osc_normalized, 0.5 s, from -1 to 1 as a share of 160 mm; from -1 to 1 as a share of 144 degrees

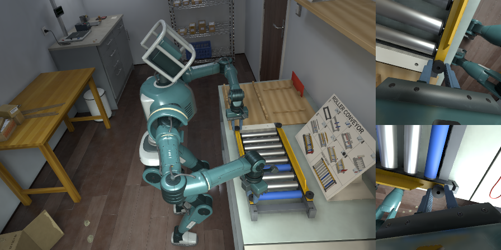R 374 -427 89, 1 0 -100, 47 -88 0, 29. L 373 28 88, 0 0 -100, -100 -9 0, 29. Base. Camera 224 -1063 972, -8 79 -61, 99 2 -12

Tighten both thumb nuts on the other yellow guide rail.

[0.000, -0.001, 0.005, -0.002, 0.002, -0.417, 0.64, 0.001, -0.002, -0.001, -0.002, 0.005, -0.417, 0.64, 0.000, 0.000, 0.000]
